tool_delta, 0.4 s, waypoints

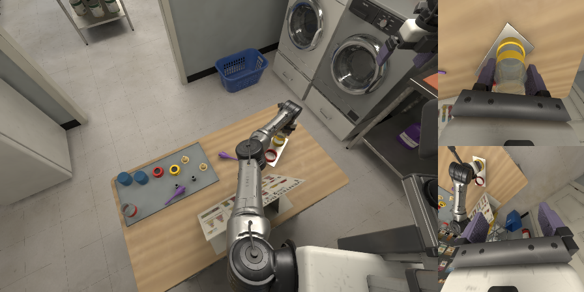R 518 418 515, 0 100 0, 99 0 -13, 94. L 294 900 585, 0 100 1, 100 0 -6, 54. Base. Camera 1002, -3 87 49, 100 4 0

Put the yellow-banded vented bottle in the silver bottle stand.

R499500501500500500500 L500500501499499500520 B500500500
